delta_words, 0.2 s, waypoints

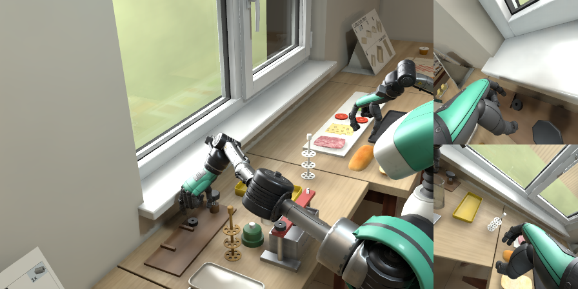R 422 662 1343, 1 100 -1, -69 1 72, 44, tips 15 18 124, 23 76 125, 6 77 125, -10 40 66, -22 39 60. L -111 824 1196, 0 100 0, 93 0 38, 42, tips 15 -8 125, 15 -86 125, 7 -44 74, -10 -40 66, -21 -39 59. Base. Camera 897, -3 46 89, 100 6 0

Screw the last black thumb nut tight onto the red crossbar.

R right 0 close 1t500501500i500499500m500499500r500500500l500500500 L right 0 tipaway 0 open 1t500499499i500500500m500500500r500499500l500500500 B500500500
